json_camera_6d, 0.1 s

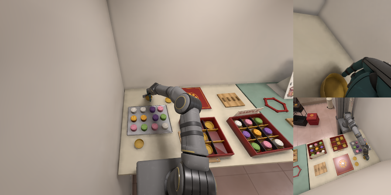R 19 -5 974, -1 67 74, -24 -72 65, 48, tips 13 -2 104, 13 80 105, 5 37 62. Base. Head -5 48. Camera 733, 0 -67 -74
{"arm": {"position": [0.019, -0.005, 0.974], "rotation": [-0.970, 0.177, -0.168, -0.244, -0.718, 0.652], "gripper": 0.048, "thumb": [0.013, -0.002, 0.104], "index": [0.013, 0.080, 0.105], "middle": [0.005, 0.037, 0.062]}, "base": [0.000, 0.000, 0.000], "head": [-0.081, 0.830]}

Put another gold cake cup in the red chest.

{"arm": {"position": [0.019, -0.005, 0.974], "rotation": [-0.970, 0.177, -0.168, -0.244, -0.718, 0.652], "gripper": 0.040, "thumb": [0.013, 0.003, 0.104], "index": [0.013, 0.074, 0.105], "middle": [0.005, 0.037, 0.062]}, "base": [0.000, 0.000, 0.000], "head": [-0.083, 0.830]}
